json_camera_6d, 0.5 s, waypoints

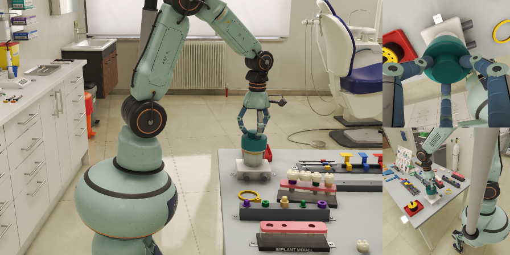R 224 14 1584, -1 95 31, -78 19 -59, 48, tips 0 -31 146, 28 16 146, -29 16 146. Base. Camera 1540, 0 -95 -32
{"arm": {"position": [0.224, 0.014, 1.584], "rotation": [0.624, 0.251, -0.740, -0.781, 0.189, -0.595], "gripper": 0.048, "thumb": [0.000, -0.031, 0.146], "index": [0.028, 0.016, 0.146], "middle": [-0.029, 0.016, 0.146]}, "base": [0.000, 0.000, 0.000]}

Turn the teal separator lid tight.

{"arm": {"position": [0.224, 0.015, 1.584], "rotation": [0.730, 0.220, -0.647, -0.683, 0.222, -0.695], "gripper": 0.055, "thumb": [0.000, -0.036, 0.147], "index": [0.030, 0.018, 0.146], "middle": [-0.031, 0.018, 0.146]}, "base": [0.000, 0.000, 0.000]}
